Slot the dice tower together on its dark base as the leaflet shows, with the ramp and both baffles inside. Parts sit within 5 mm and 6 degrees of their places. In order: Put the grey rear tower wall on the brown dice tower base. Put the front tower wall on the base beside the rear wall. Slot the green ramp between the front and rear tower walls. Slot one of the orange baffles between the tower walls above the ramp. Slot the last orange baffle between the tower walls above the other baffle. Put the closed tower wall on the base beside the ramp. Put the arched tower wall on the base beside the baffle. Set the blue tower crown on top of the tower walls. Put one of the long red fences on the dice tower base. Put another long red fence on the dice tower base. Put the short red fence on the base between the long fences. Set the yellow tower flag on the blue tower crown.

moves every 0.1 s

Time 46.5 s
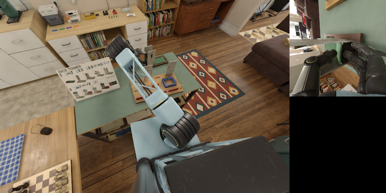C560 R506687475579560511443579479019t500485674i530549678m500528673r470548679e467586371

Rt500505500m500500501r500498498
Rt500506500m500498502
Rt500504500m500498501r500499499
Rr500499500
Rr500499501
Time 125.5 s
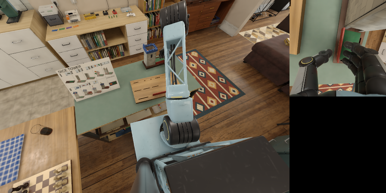C561 R554685476475597506453483587031t500472676i530526678m500526678r470527678e533556384

R496486467505471493500e491464475
R495488464505468493500e490464473
R493491462504467493500
R492491461503467492500
R492492460503467492500
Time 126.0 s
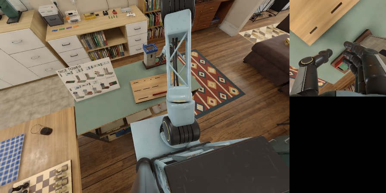C560 R551677453487599504408486537031t500472676i530526678m500526678r470527678e529538370

R491495459502467493500
R490497459500467493500
R489497459500467493500e493476470
R488499458499467493500e492477470
R489500457499468494500e494478471
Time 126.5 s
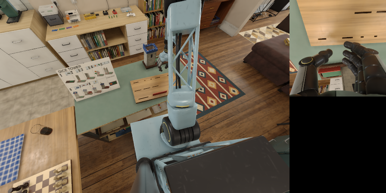C560 R546675430498600501403498476031t500472676i530526678m500526678r470527678e527525355

R489501458498468494500
R488502458497468494500
R487503458496468494500
R487504457496468494500
R486505457495468494500
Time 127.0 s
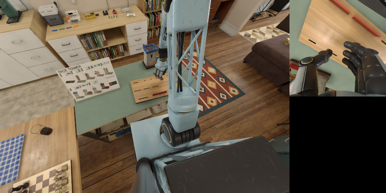C560 R539676406509600499435505424031t500472676i530526678m500526678r470527678e524516341

R487506458494468495500
R487507459493468495500
R488509459493468495500e489492482
R487510459492468495500e488495484
R487512461491469495500e489496488
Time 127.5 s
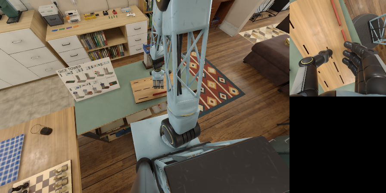C560 R533680383521598495491497400031t500472676i530526678m500526678r470527678e520511333

R491513467492472496500e490499493
R493514473492476497500e490501498
R496514482494483498500e493503503
R498513492497490499500e497503506
R499509498498496500500e500502504
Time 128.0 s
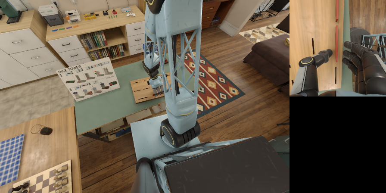C560 R530686372527596494525487404031t500472676i530526678m500526678r470527678e515513334

Re502500500
hold
hold
hold
R500507500t500502500i500498500m500497500r500498500
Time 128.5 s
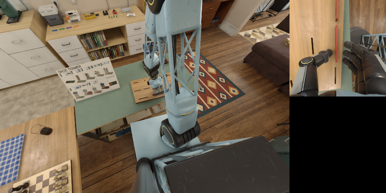C560 R530687372526596494525487404031t500472676i530526678m500526678r470527678e515514335

R501513499t500505500i500496500m500495500r500496500e499505508
R501519499i500496500m500495500r500496500e499509514
R500521500t500504500i500496500m500495500r500496500e495511516
R500518501t500504500i500496500m500495500r500496500e493509513
R499513501t500504500i500496500m500495500r500496500e494506507
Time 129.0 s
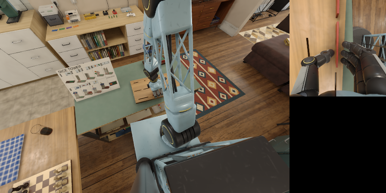C561 R530696371527596493524486404018t500478676i530520678m500519678r470521678e513519343

R500507500t500504500i500496500m500495500r500496500e497502502
R500503501t500504500i500496500m500495500r500496500e499499498
Rt500504500i500496500m500495500r500496500e500498497
Rt500504500i500496500m500495500r500496500
Rt500504500i500496500m500494500r500495500
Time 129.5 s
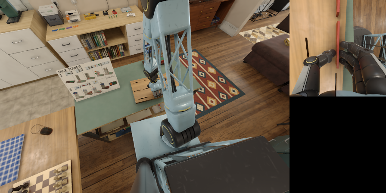C560 R530696371526596493525487404005t500483676i530515678m500511678r470515678e512520344

Rt500504500i500496500m500494500r500495500
Rt500499500i500495500m500499499r500495500
R500502501500501499500i500495500m500500499r500495500
Ri500495500r500495500
Rt500507498i500499499m500496499r500498499
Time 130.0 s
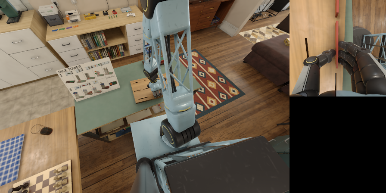C560 R530696371527596493524486404005t500482676i530509678m500510678r470511679e512520344

Rt500519492i500494496m500489496r500493496
Rt500529486i500489494m500484494r500487494
R500501501t500529484i500486493m500483492r500486493
R500495501t500526486i500487494m500484493r500488494
R500488501t500521490i500489496m500487494r500490496
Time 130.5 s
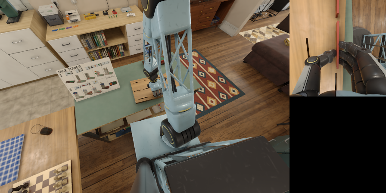C561 R530695371527596493524487404000t500486675i530509677m500509678r470509677e512519343

R500481501t500519491i500490496r500491497
R500474501
R500463503501502501500
R500454507502505501500t500521489i500489495m500486494r500490495
R502452513502510501500t500524487i500488494m500485493r500488494
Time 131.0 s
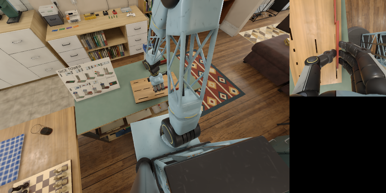C560 R530678373526596495520489403000t500486675i530509677m500509678r470509678e522508327

R502455520503515501500t500527486i500486494m500483492r500487494
R504462528505522502500t500528485m500482492r500486494
R506469535507527503500
R508479541507530504500i500486493
R509487544506532504500
